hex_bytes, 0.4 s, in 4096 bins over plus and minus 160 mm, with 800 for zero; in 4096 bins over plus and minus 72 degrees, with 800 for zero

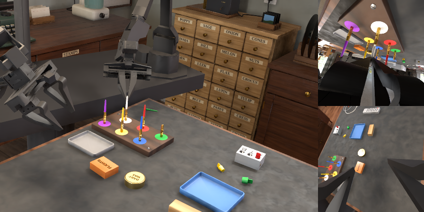R -163 396 747, 64 77 1, -17 15 -97, 66. L -48 500 1118, 9 52 -85, 99 2 12, 3. Camera 597, 4 42 90, 100 -10 0

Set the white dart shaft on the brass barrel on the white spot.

8008008008008008000007F57F27FF8117F67FFB13
